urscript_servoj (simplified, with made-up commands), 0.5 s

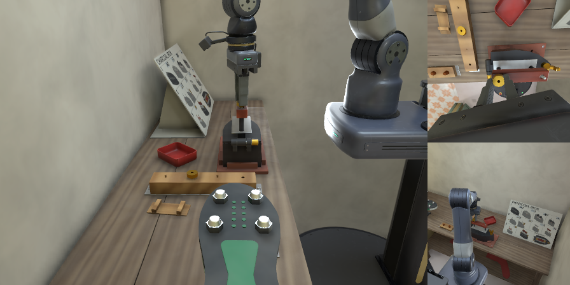R joints -22 27 94 0 59 8, 441 157 193, 0 0 -100, 25 -97 0, 24. Torso joints 521. Base. Camera 451 925 412, 7 -91 -40, -100 -7 -4
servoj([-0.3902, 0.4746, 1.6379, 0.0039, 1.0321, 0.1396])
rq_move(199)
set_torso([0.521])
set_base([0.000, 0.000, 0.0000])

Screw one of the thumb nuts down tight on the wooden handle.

servoj([-0.3932, 0.4743, 1.6396, -0.0004, 1.0317, 1.2549])
rq_move(255)
set_base([0.000, 0.000, 0.0001])
